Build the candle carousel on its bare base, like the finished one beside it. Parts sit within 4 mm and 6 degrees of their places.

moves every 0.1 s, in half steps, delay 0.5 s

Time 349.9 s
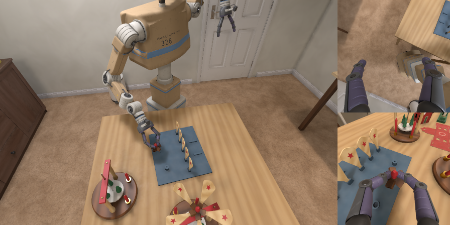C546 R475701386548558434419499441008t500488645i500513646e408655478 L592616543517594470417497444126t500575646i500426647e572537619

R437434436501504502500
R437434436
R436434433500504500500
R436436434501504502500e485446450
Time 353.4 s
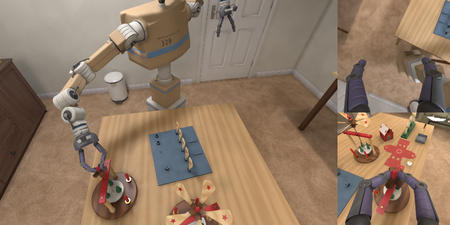C546 R425661333542559431415499447009t500488645i500513646e392617436 L592616543517594470417497444126t500575646i500426647e572537619

R500504504
hold
hold
R499496503
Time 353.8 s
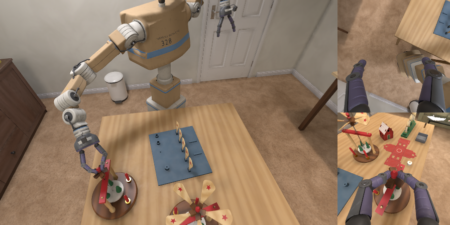C546 R425663333542559431415499447009t500488645i500513646e393618436 L592616543517594470417497444126t500575646i500426647e572537619

hold
hold
Rt500504499i500494498
Rt500502499i500497499
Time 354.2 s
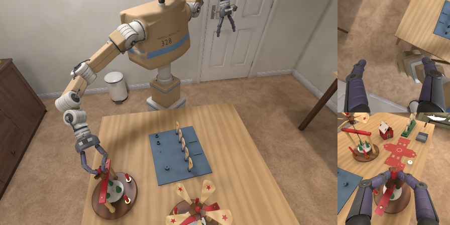C546 R425665333542559431415499447009t500488645i500513646e393619436 L592616543517594470417497444126t500575646i500426647e572537619

Rt500499500i500501500
Rt500497500i500503500
Rt500496500i500504500
Rt500490500i500509500
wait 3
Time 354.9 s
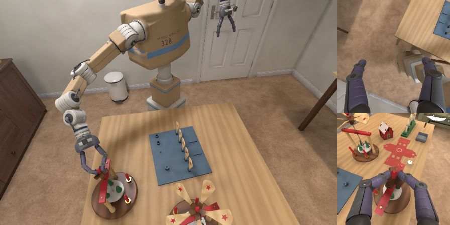C546 R425665333542559431415499447010t500487646i500514646e393619436 L592616543517594470417497444126t500575646i500426647e572537619

hold
hold
R494488513t500504500i500496500
R490480525
